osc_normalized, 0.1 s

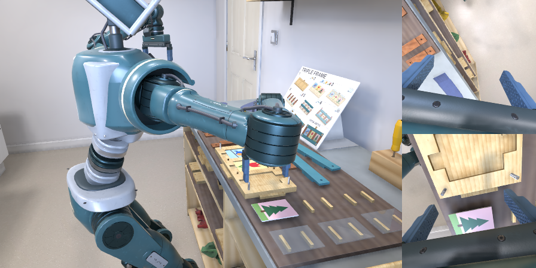R 318 -318 84, 0 0 -100, 94 -34 0, 110. L 302 331 326, 0 -1 -100, -47 88 -1, 110. Base. Camera -243 -872 515, 49 79 -36, 84 -54 -2

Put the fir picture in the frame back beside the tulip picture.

[-0.060, -0.119, -0.003, 0.000, 0.000, 0.000, -1.00, 0.000, 0.000, 0.000, 0.000, 0.000, 0.000, -1.00, 0.000, 0.000, 0.000]
